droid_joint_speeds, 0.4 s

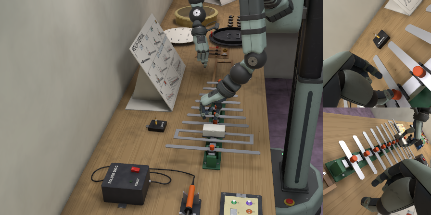R joints 84 9 88 103 52 -1 -103, 333 126 921, 0 0 -100, -26 97 0, 14, tips 12 21 105, 13 58 106, 6 37 62, -9 34 55. L joints 149 50 -65 121 -46 8 -75, 280 488 886, 0 0 -100, -100 -1 0, 14, tips 13 -21 105, 13 -58 105, 5 -37 62, -8 -34 55. Torso joints 767. Base. Camera 195 1688 1638, 18 -84 -51, -98 -18 -5

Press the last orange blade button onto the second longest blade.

[0.00, -0.01, 0.00, -0.02, 0.00, -0.01, -0.01, 0.83, 0.000, 0.000, 0.000, 0.000, 0.000, 0.000, 0.000, 0.000, 0.000, 0.000, 0.000, 0.000, -0.04, 0.08, 0.07, -0.06, 0.04, 0.02, -0.01, 0.82, 0.000, 0.000, 0.000, 0.000, 0.000, 0.000, 0.000, 0.000, 0.000, 0.000, 0.000, 0.000, 0.000, 0.000, 0.000, 0.000]
